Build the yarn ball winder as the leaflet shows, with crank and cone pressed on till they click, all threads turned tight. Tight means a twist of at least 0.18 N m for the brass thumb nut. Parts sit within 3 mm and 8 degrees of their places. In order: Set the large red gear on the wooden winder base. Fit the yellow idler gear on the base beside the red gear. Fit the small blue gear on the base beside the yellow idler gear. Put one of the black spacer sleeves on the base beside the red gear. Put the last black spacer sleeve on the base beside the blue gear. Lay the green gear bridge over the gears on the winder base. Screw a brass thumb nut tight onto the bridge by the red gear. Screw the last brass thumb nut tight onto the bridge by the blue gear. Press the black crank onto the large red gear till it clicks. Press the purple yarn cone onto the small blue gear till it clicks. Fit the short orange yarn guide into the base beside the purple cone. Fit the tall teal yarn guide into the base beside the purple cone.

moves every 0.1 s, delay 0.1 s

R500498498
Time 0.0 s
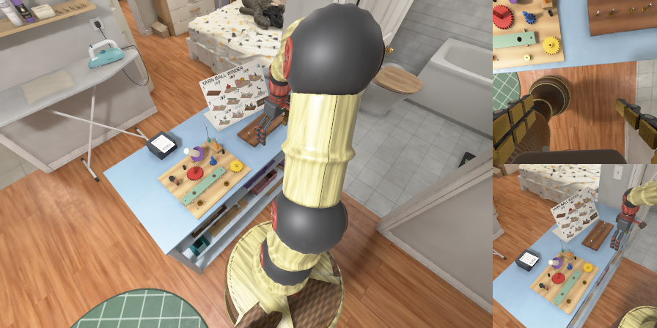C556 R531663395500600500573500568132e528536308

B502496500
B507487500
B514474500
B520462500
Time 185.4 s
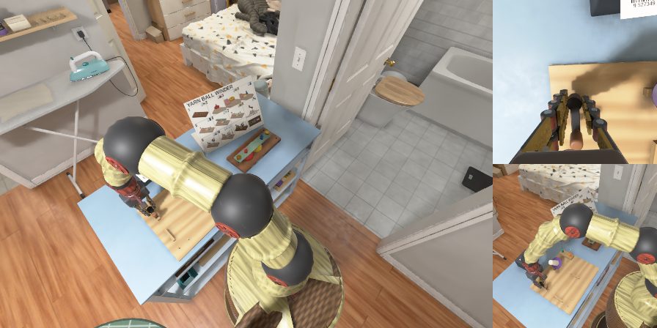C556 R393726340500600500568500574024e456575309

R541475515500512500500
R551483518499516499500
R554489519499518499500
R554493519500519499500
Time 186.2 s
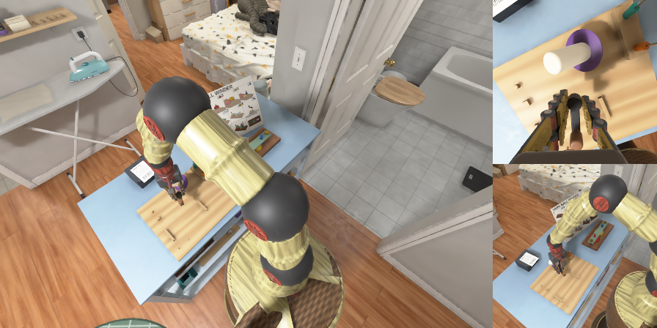C556 R432715355499600499593501536024e481560315

R553494524501518499500
R551494527500519499500
R549494531500519499500
R547495534500518499500
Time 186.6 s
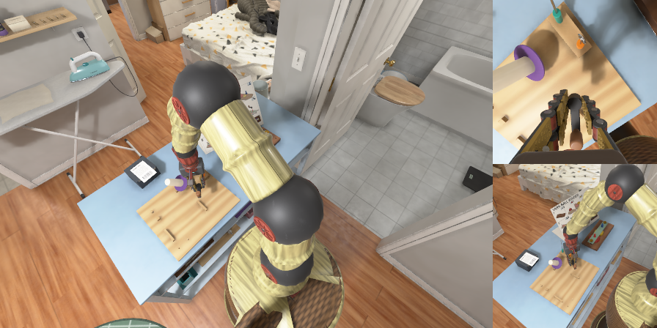C556 R451713364499600500599501513024e489557318

R544495537500518499500
R542494540501518499500
R539494543501518498500
R537494544501518499500
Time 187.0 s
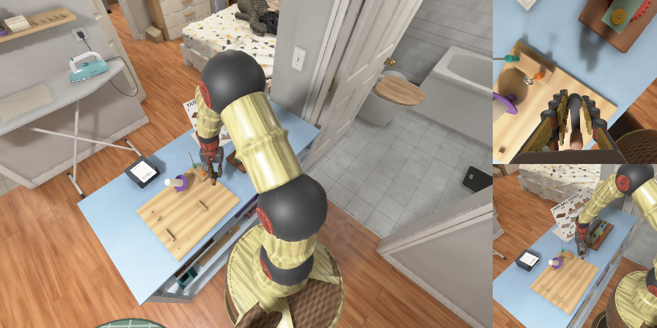C556 R469711379499600499599501487024e499557325

R535494545500519499500
R535494545501519499500
R535495546501518499500
R535495545501518499500
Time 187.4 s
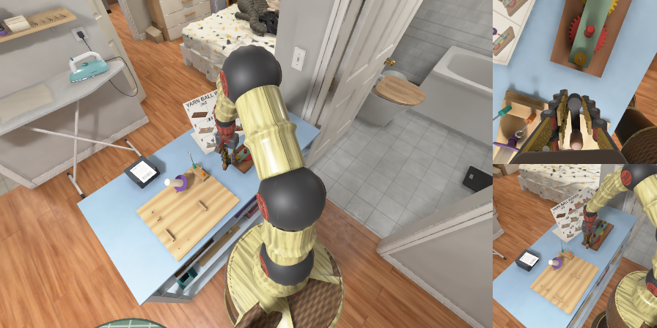C556 R486709399499600500591500458024e508561336

R534498544501518499500
R532501541501516499500
R524506530501512499500
R515509519501508499500
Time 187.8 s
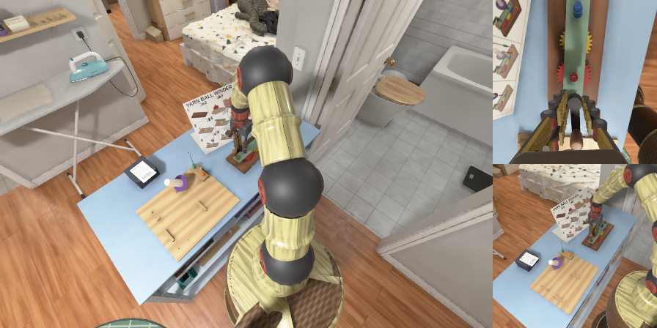C556 R500710417500600499578500437024e514567345

R506506507
R501501501501501500500
hold
hold
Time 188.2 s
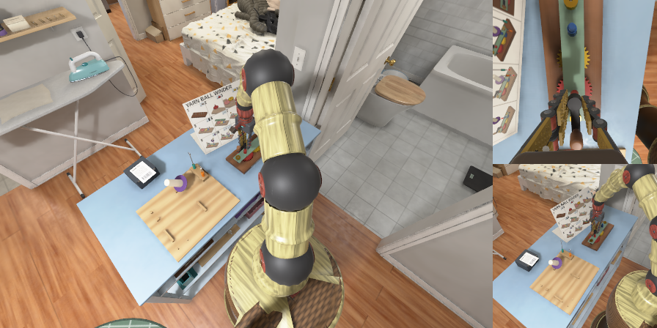C556 R502712421500600500574500433024e515569346

hold
hold
hold
R499498497
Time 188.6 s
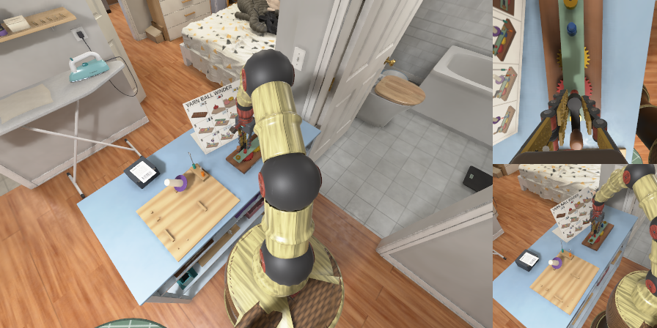C556 R502712421500600500574500433024e515569347

R499498497
hold
hold
hold
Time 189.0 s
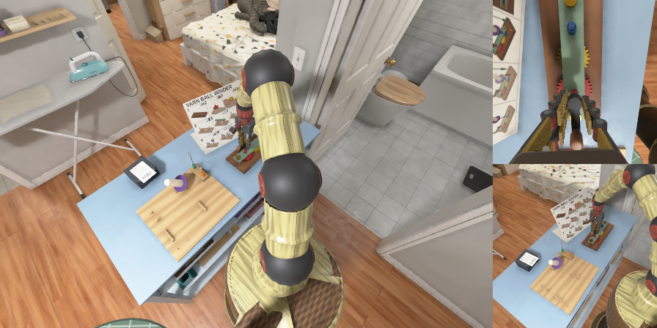C556 R502712421500600500574500433024e515569347

R500501498500501500500
R499503498500502500500
R499504498
R500503499
R500504498
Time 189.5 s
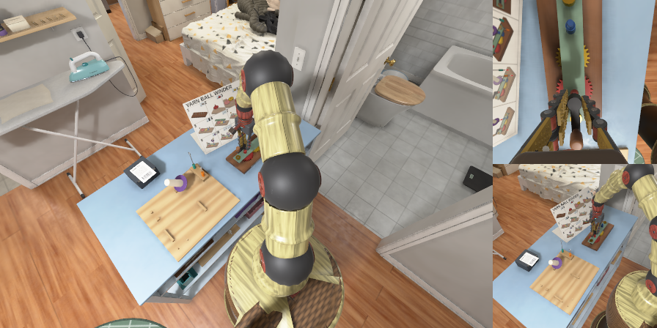C556 R502714420500600500573500432024e514570347

R500504498
R500504498
R500503499
R500503499
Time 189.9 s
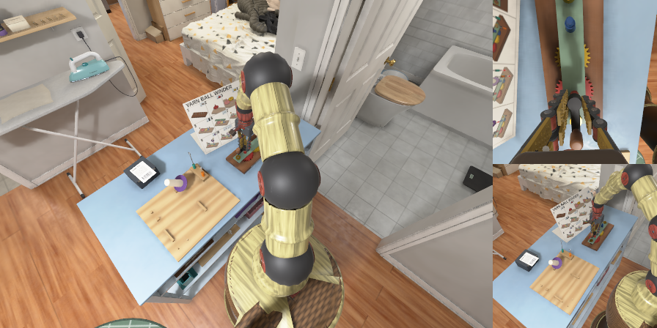C556 R502716420500600500573500432024e514571348

R500503499
R500502498
R500498498
hold
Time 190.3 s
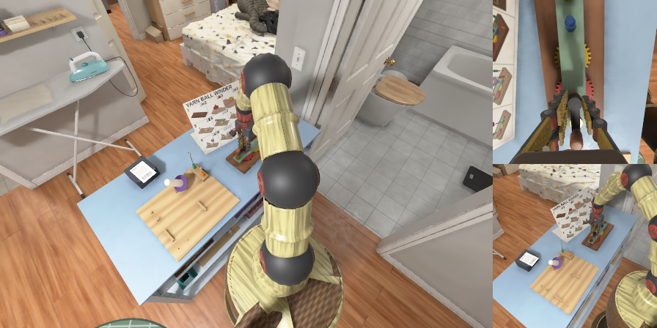C556 R502718421500600500573500432024e514572349

hold
hold
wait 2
R500501499
R500504499
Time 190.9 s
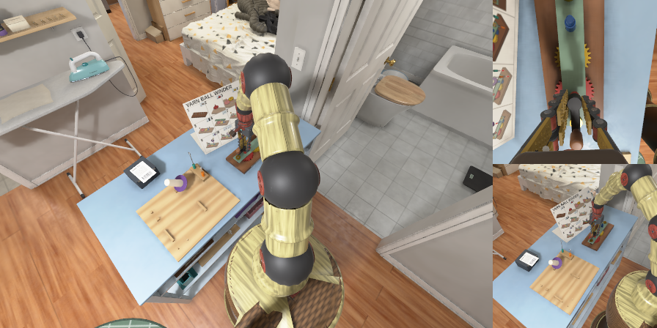C556 R502717420500600500573500432024e514572349

R500506498
R500507498
R500508498
R500508499
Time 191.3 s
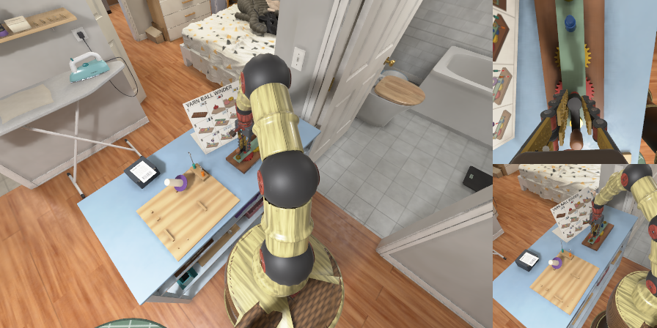C556 R502718421500600500573500432024e514572351

hold
hold
R500504499
R500500498
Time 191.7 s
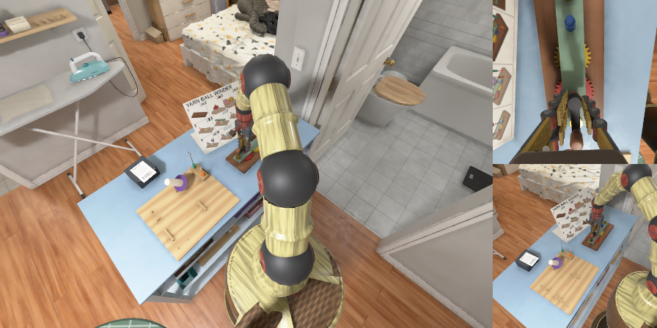C556 R501718422500600500573500432024e514573351

R500499498
hold
hold
R500497498500500500500
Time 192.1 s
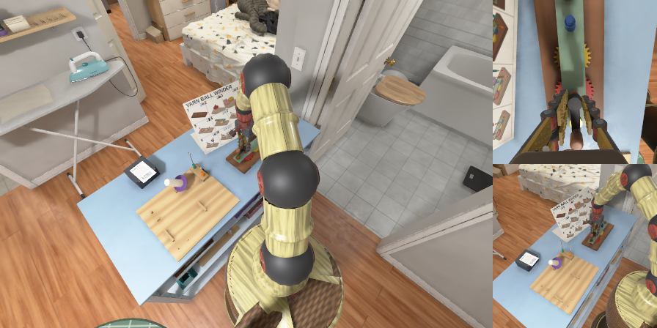C556 R502718420500600500573499432024e514572350

hold
hold
hold
R500498498500500500513
R500498498
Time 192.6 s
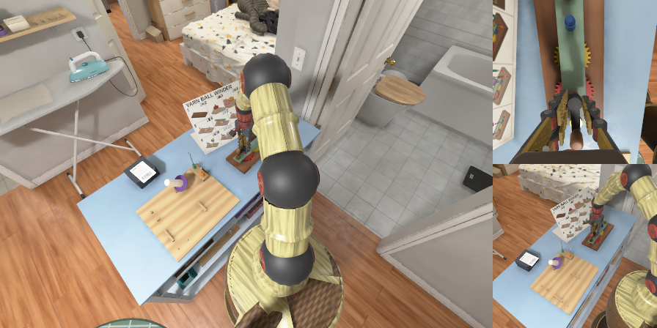C556 R502718420500600499573499432024e514572349

hold
hold
hold
hold
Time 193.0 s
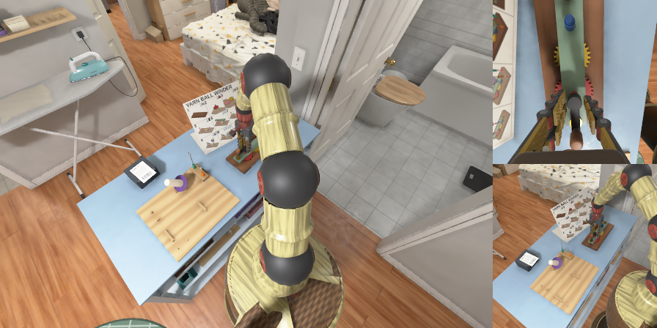C556 R502718420500600499573499432036e514572349

hold
R500490499501500500500
R500478499501500500529
R494465494
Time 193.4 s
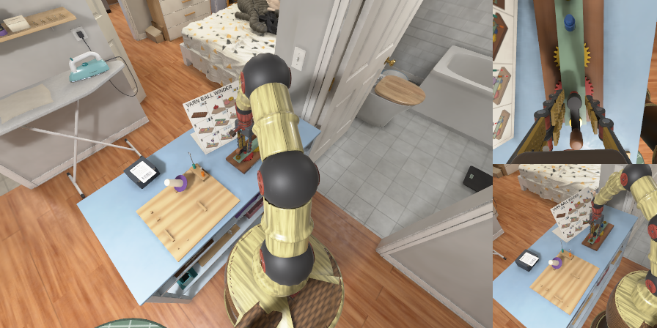C557 R502716420500600500573500432037e514569347

R485460485
R475466475500501500500
R466477468
R461488464500501500500
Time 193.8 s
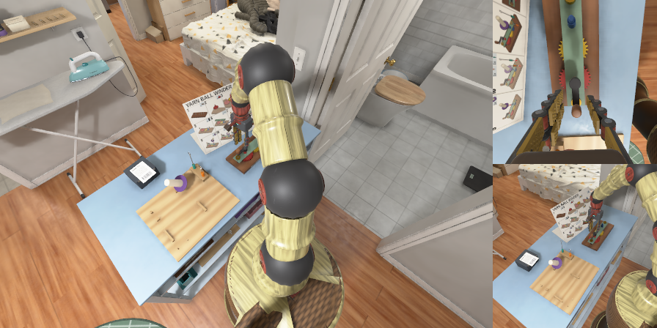C556 R494702413500600501573500431049e511560337

R460494463
R460498463499501500500
R459499465
R457499466500501500500
